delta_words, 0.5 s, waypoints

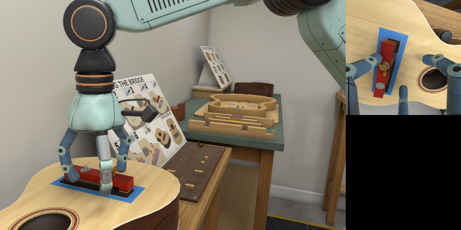R -124 221 439, 0 100 0, -58 0 -82, 79, tips 0 -51 147, 40 23 147, -40 23 147. Base. Camera 354, 0 24 97, 100 -2 0

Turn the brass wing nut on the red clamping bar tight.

R right 9 up 2 away 37 tipaway 0 close 2t500504500i500500500m500500500 B500500500
